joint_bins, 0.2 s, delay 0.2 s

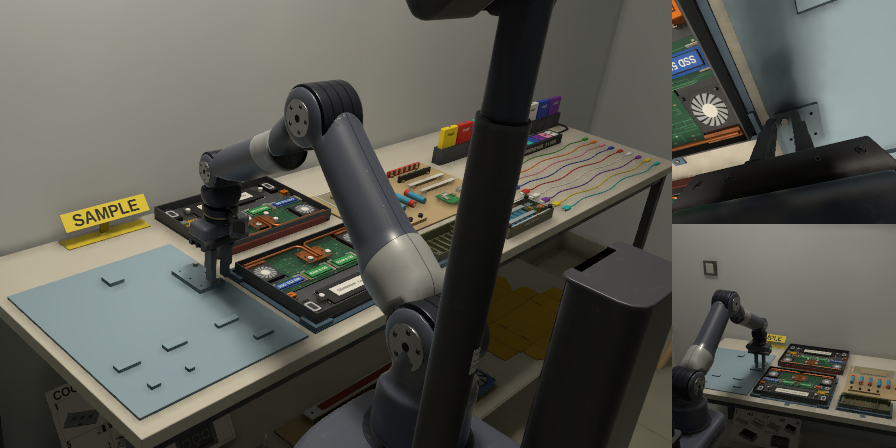R joints 7 57 63 0 60 -8, 624 -70 32, 0 0 -100, -1 100 0, 24. Torso joints 492. Base. Camera -409 768 809, 59 -67 -44, -71 -70 10

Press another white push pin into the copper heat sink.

128 128 127 128 129 128 15 128 128 128 128
